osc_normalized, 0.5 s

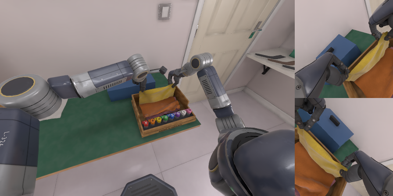R 550 -334 127, 0 0 -100, 98 22 0, 0, tips 16 41 123, 23 55 125, 6 56 124, -10 43 56, -22 41 51. L 554 -141 148, 0 -1 -100, -98 22 0, 0, tips 15 -36 123, 24 -44 124, 7 -45 124, -10 -43 56, -22 -42 51. Base. Camera 111 -27 553, 66 -21 -72, -31 -95 0

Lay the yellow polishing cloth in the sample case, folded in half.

[-0.148, -0.001, -0.172, 0.000, 0.000, 0.000, 1.00, 0.000, 0.000, 0.000, 0.000, 0.000, 0.000, 0.000, 0.000, 0.000, 0.000, 0.000, 0.000, 0.000, 0.000, 0.000, -0.180, 0.007, -0.198, 0.000, 0.000, 0.000, 1.00, 0.000, 0.000, 0.000, 0.000, 0.000, 0.000, 0.000, 0.000, 0.000, 0.000, 0.000, 0.000, 0.000, 0.000, 0.000, 0.000, 0.000, 0.000]
